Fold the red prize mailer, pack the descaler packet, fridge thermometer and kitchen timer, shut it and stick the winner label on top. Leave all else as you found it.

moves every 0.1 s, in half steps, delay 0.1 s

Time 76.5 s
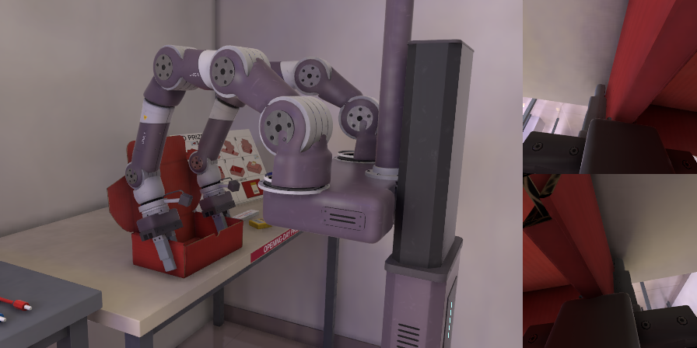C511 R476604557533593483549499587013e491492556 L449603502534592480548501587014e455489495

L504526492494500494500
L505524490
L507524490
hold
hold
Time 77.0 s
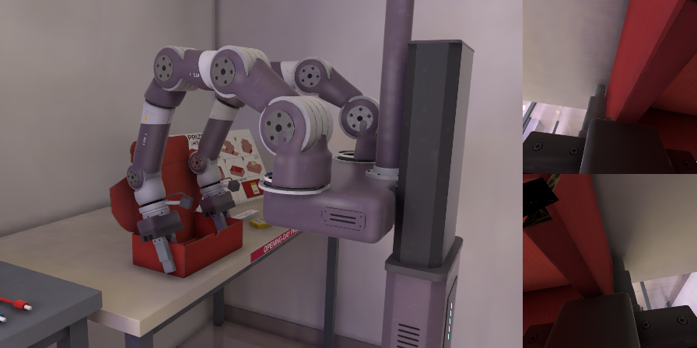C511 R476604557533593482549499587013e491492556 L449604502532593481549501587014e455490495

hold
hold
R504490498495500490504 L504500496495500488492
R502478500495500492517 L502480500497500490516
R500466500502500504500 L500464500502500502500
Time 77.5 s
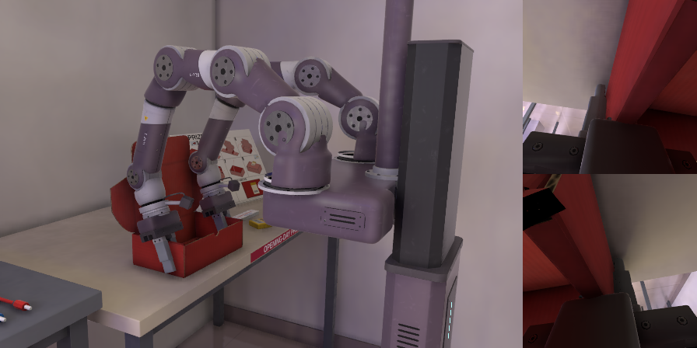C511 R476604557534592481549500587013e491492557 L448603503533592481549501587014e455490495

R502454500509500517506 L502448500509500515515
R502436500516500529500 L502430500516500529500
R502424506522502535509 L498420498522504535507
R518426533520512531500 L498426474522524529500
R538436564515524521506 L495444446517546521505
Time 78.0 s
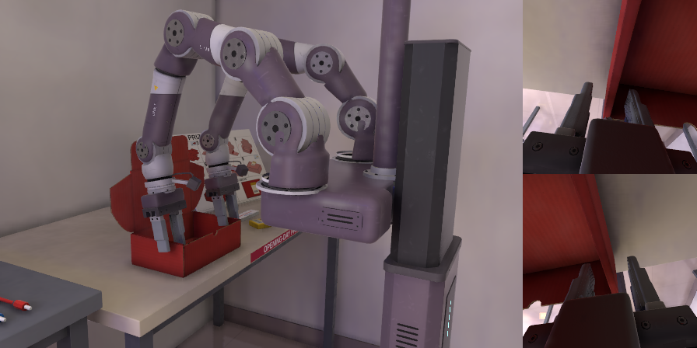C511 R476589558515598491550500587045e501473553 L448588503515599492550500587044e464470489

R551456585509532511500 L496464430509558511500
R558474596506536502507 L499478422504564504505
R564480600504538500500 L501486418502568502500
R566480602502538500506 L501486416502568500504
R566480600502538498500 L501486422502562500500
